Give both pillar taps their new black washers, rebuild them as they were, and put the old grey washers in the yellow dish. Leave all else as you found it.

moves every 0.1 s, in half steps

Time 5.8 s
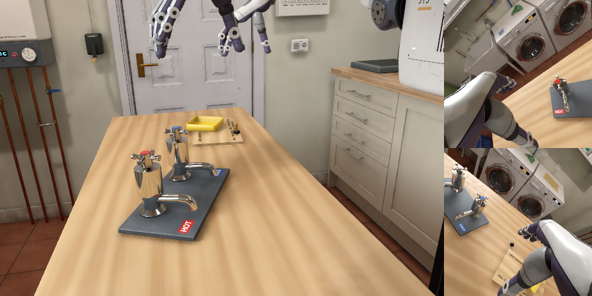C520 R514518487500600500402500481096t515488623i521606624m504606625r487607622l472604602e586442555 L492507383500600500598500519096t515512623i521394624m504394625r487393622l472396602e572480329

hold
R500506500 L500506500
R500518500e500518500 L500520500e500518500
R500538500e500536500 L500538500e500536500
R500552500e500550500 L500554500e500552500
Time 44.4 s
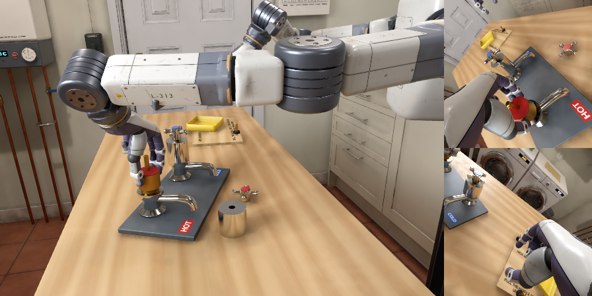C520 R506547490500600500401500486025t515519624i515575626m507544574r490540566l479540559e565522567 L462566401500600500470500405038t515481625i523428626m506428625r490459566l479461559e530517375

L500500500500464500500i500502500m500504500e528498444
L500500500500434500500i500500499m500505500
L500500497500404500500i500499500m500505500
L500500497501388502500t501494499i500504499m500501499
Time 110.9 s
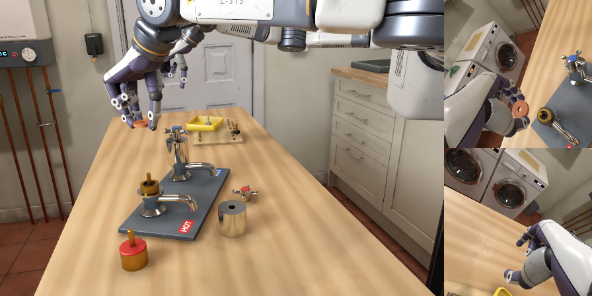C520 R457545521497600498400497502030t515515624i515578625m506544574r490540566l479539560e557514556 L463540399500600500581500442027t515475625i523433625m506433626r490457557l478458551e554496345

L500488500
L500484500500496500500
L498508501500476500500
L497546502500454500500
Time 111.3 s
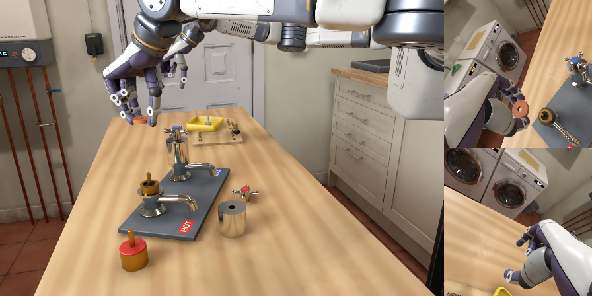C520 R457545521497600498400497502030t515515624i515578625m506544574r490540566l479539560e557514556 L463539399500600500584500446027t515475625i523433625m506433626r490457557l478458551e554496345

L497576502500436500500
L495588504500428500500
L496584505500428500500e481500517
L496576505501436502500t501490498i500504499r500500499e474496525
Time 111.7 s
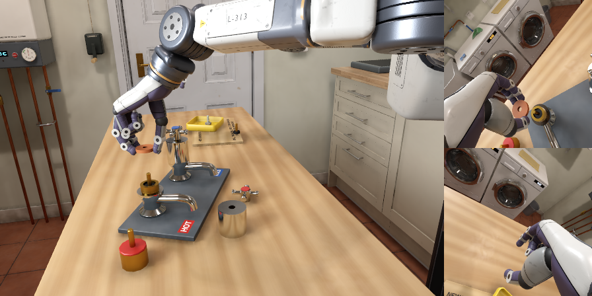C520 R457545521497600498400497502030t515515624i515578625m506544574r490540566l479539560e557514556 L462554400500600500599499488027t515475625i523433625m506433626r490457557l478458551e552497347

L498558504501458502500t501489497m500506498e481504517
L500542500t501492498i500503499m500505499e487508510
L500522497
Lt500492498
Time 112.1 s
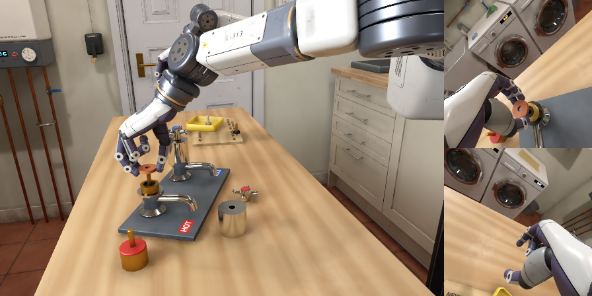C520 R457545521497600498400497502030t515515624i515578625m506544574r490540566l479539560e557514556 L462563400500600500600500506027t516475624i524434625m506433626r490457556l478458551e549497349

L500500500
hold
hold
hold
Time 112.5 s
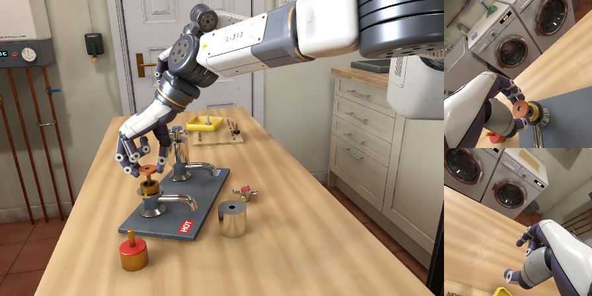C520 R457545521497600498400497502030t515515624i515578625m506544574r490540566l479539560e557514556 L462563400500600500600500506027t516475624i524434625m506433626r490457556l478458551e549497349

hold
L500500503496500501500
L499504506491500502500
L498508507
L500512503
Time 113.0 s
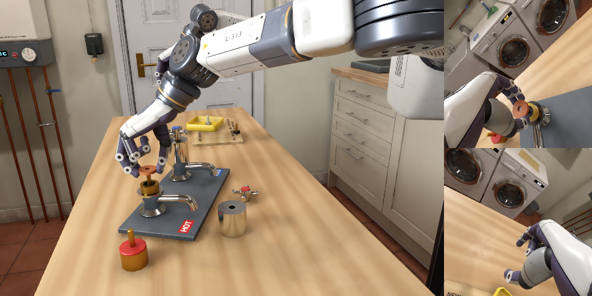C520 R457545521497600498400497502030t515515624i515578625m506544574r490540566l479539560e557514556 L462564401499600496600501506027t516475624i524434625m506433626r490457556l478458551e548497350

L500512500
L502512499
L500512500
L500512500
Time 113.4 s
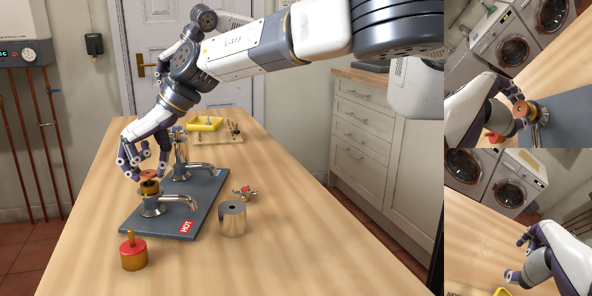C520 R457545521497600498400497502030t515515624i515578625m506544574r490540566l479539560e557514556 L462566401499600496600501506027t516475624i524434625m506433626r490457556l478458551e548498350

L498512501
L500512500
L500512500
L500512500
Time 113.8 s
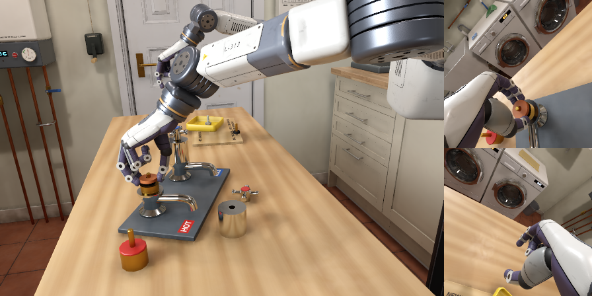C520 R457545521497600498400497502030t515515624i515578625m506544574r490540566l479539560e557514556 L462569401499600496600501506027t516475624i524434625m506433626r490457556l478458551e547499350

L500508500
L500504500
hold
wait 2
L500502500500498500500t500494499m500504499
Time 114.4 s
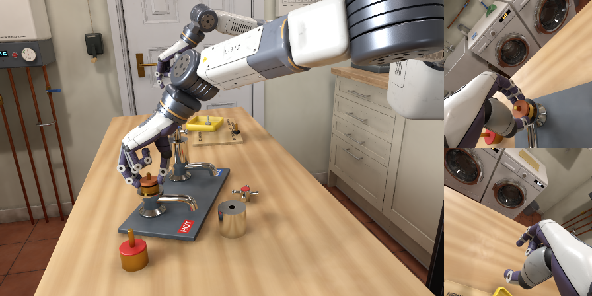C520 R458545521497600498400497502030t515515624i515578625m506544574r490540566l479539560e557514556 L462569401499600496600501506027t516475624i524434625m506433626r490457556l478458551e547499351

Lt500498500i500501500m500501500
L500502500500498500500t500501500i500499500m500499500
L500496500t500503500i500497500m500497500
L500468500500500500500t500505500i500495500m500495500
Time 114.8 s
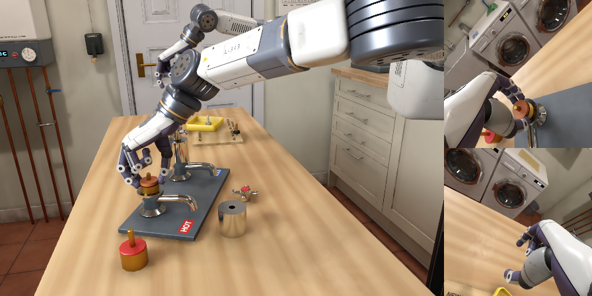C520 R457545521497600498400497502030t515515624i515578625m506544574r490540566l479539560e557514556 L462569401499600496600501507031t515477624i524431625m506430626r490457556l478458551e547499351

L500440497t500516500i500483500m500481499r500502504l500501504
L500438477501498502500t500517500i500481500m500480499r500501504l500501503e519480485
L501460452503492500500m500487499r500502507l501502505
L500492414502486499500l500500503
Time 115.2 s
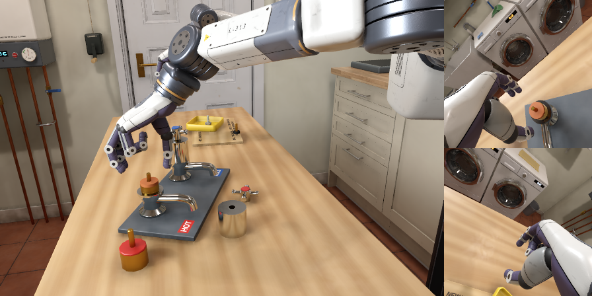C520 R458545521497600498400497502030t515515624i515578625m506544574r490540566l479539560e557514556 L462559395499600497599502510067t515494625i524412625m506411625r490459562l478460555e551496348

L500514387502480499500r500501505l500499503
L499532373504478499500r500500502l500500502
L501538379504478499500r500500502e534524469
L499540400502482499500e524518479
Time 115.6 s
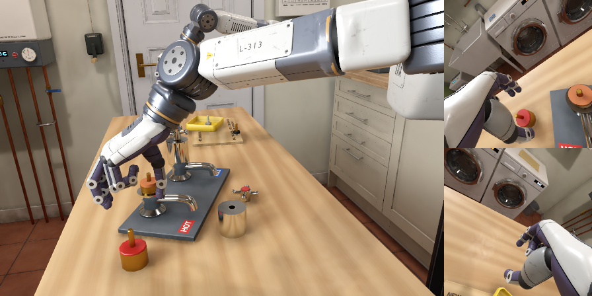C520 R457545521497600498400497502030t515515624i515578625m506544574r490540566l479539560e557514556 L462565372500600499597500524069t515495624i524412625m506411625r490460565l478460558e558501341

L500532427500486500500l501500501e518510487
L500522460500492500500
hold
Ll500501501
hold
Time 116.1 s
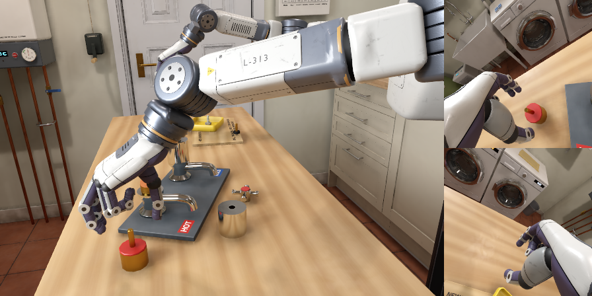C520 R457545521497600498400497502030t515515624i515578625m506544574r490540566l479539560e557514556 L462569365500600500596500529069t515495624i524412625m506411625r490460566l478461559e560503339

hold
L498512501t500495500i500506500m500505500
L497526502
L498542501t500495500i500506500m500505500e494520502
L498552501t500496500i500505500m500505500
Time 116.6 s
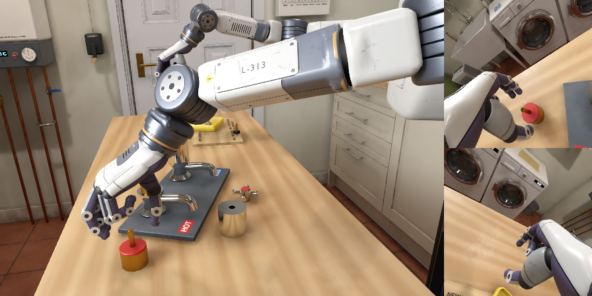C520 R457545521497600498400497502030t515515624i515578625m506544574r490540566l479539560e557514556 L461573365500600500596500529059t515491624i524418625m506416625r490460566l478461559e559504340

L499554498t500496500i500505500m500505500
L500548500t500496500i500505500m500505500
L500536500t500496500i500505500m500505500
L500524500t500496500i500505500m500505500
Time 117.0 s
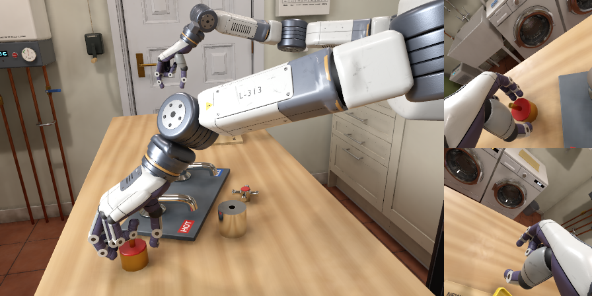C520 R457545521497600498400497502030t515515624i515578625m506544574r490540566l479539560e557514556 L461582365500600499596500529048t515486624i524424625m506422626r490460566l478461559e558507341

L500512500t500496500i500505500m500505500
Lt499496500i500505500m500505500
Lt499496500i500505500m500505500
Lt500496500i499500500m500505500
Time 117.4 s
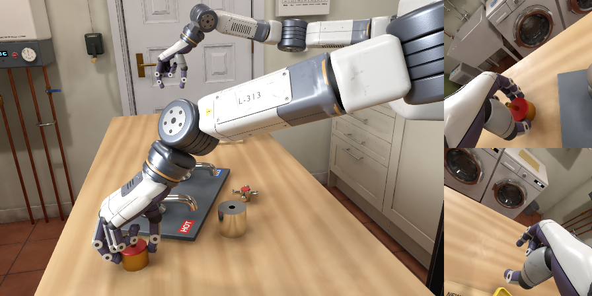C520 R457545521497600498400497502030t515515624i515578625m506544574r490540566l479539560e557514556 L461584365500600499596500529038t515482625i524429625m506428626r490460566l478461559e557508341

Lt500499500i499501500m500501500
Lt501491498i499504499m500503498r500500499l501500499
Lt501484497i499509498m500507497r500500497l501500497
hold
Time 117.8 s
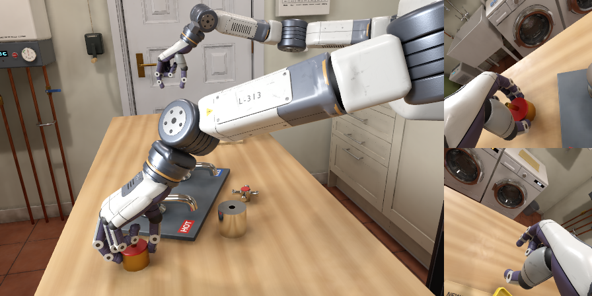C520 R457545521497600498400497502030t515515624i515578625m506544574r490540566l479539560e557514556 L462584365500600499596500529035t515480624i523430625m506429625r490460565l479461558e557508341

Lt501485497m500508498r500500497l501500497
L500494500t501484497i499508498r500500497
L500482500l501499498
L499462508500486500500t501483496i499509498m500508497r500500497l500500498
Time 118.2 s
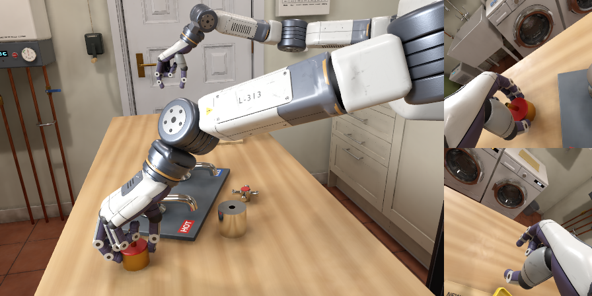C520 R457545521497600498400497502030t515515624i515578625m506544574r490540566l479539560e557514556 L461583365500600499596500529035t515480624i524431625m506430625r490460561l479461555e557508341

L499444521500460500500l500500498
L499432538500438500500t501481496m500509497r500499497l500500498
L500430553500426500500t501479495i499510498m499510497l500499498e448466547
L500434563500424500500i499511498r500499498e439462562
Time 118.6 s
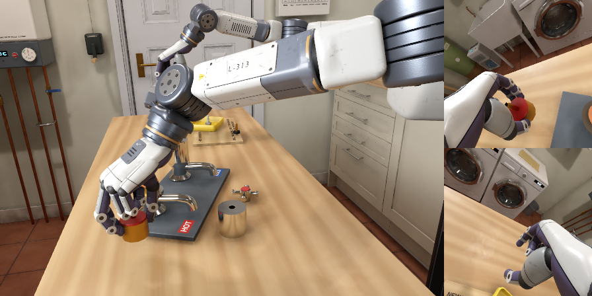C520 R457545521497600498400497502030t515515624i515578625m506544574r490540566l479539560e557514556 L462572371500600500581500559034t515480624i524431625m506430625r490459558l479460552e552504345

L501440567500422500500r500499498l500499499e433464574
L500446570500422500500l500499499e431470585
L500448573499424498500e433472594
L501454577499424498500t502479495r499498499l500499500e435478602
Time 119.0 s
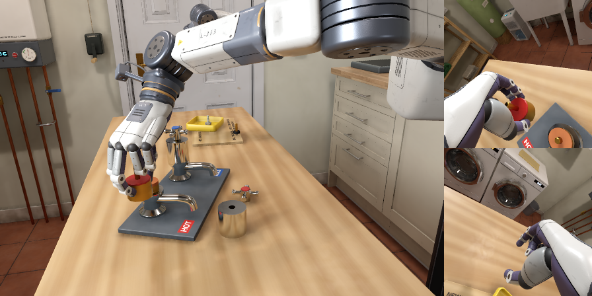C520 R457545521497600498400497502030t515515624i515578625m506544574r490540566l479539560e557514556 L461561384499600500542500591034t514480624i524431626m506430625r490459556l478459551e540497360

L501460580499424498500
L501478574500428500500
L501502564500434500500
L501522544500448500500
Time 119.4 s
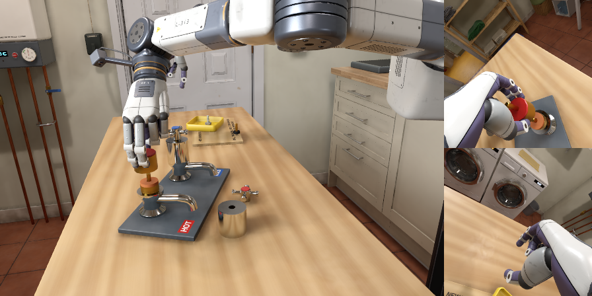C520 R457545521497600498400497502030t515515624i515578625m506544574r490540566l479539560e557514556 L462556398499600500494500600034t514480624i524431626m506430625r490457556l478458551e530497379

L501532522
L501526504
hold
L500502500500500500500
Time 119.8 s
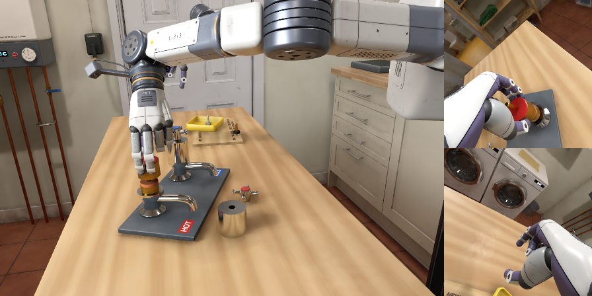C520 R457545521497600498400497502030t515515624i515578625m506544574r490540566l479539560e557514556 L462561401500600500483500598034t514480624i524431626m506430625r490457556l478458551e528501384

hold
hold
hold
L500500497
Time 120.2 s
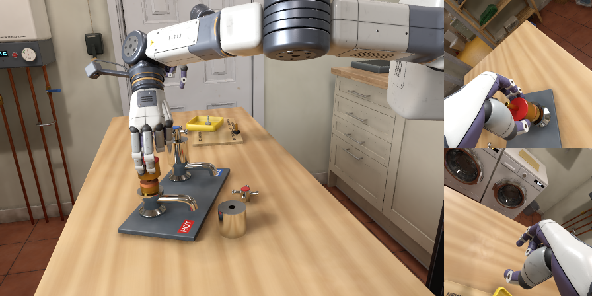C520 R457545521497600498400497502030t515515624i515578625m506544574r490540566l479539560e557514556 L462561401500600500482500598034t514480624i524431626m506430625r490457556l478458551e527501384

L499504496
L498506497
L499510498
L500510500
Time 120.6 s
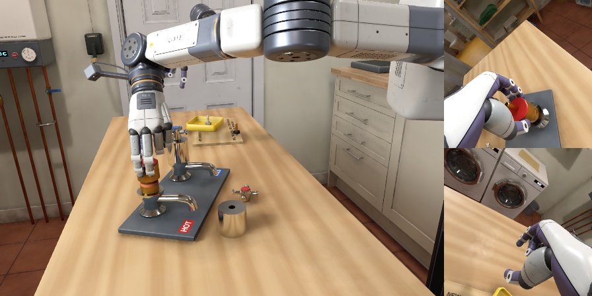C520 R457545521497600498400497502030t515515624i515578625m506544574r490540566l479539560e557514556 L461562400500600500482500598034t514480624i524431626m506430625r490457556l478458551e527502384

L500510500
L500510500
L500510500
L500510500
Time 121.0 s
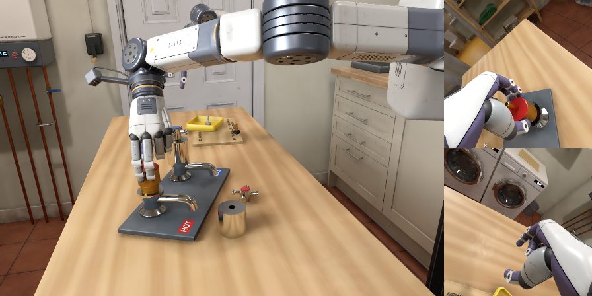C520 R457545521497600498400497502030t515515624i515578625m506544574r490540566l479539560e557514556 L461565400500600500482500598034t514480624i524431626m506430625r490457556l478458551e527503384

L500508500
hold
hold
L498502501502532499500e510482477
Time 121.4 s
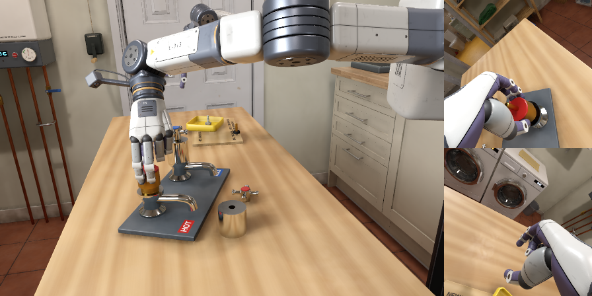C520 R458545521497600498400497502030t515515624i515578625m506544574r490540566l479539560e557514556 L461566400500600499482501598034t514480624i524431626m506430625r490457556l478458551e527503384

L498502501502566499500
L498502501500600500500
L500502503500618500500
L500502503500630500500e557486396
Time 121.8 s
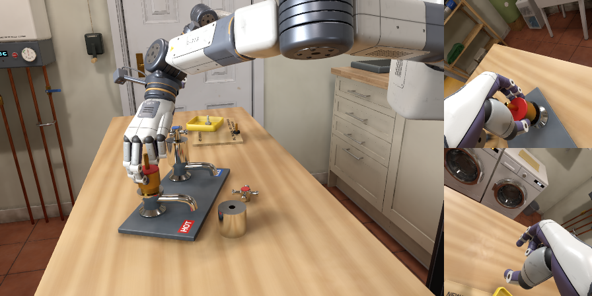C520 R458545521497600498400497502030t515515624i515578625m506544574r490540566l479539560e557514556 L461566400500600499538500592034t515479624i524431626m505430625r490457556l478458551e533499371

L500502503502632499500
L501502504502634499500
L502502503500630500500e566514415
L502502503501616502500
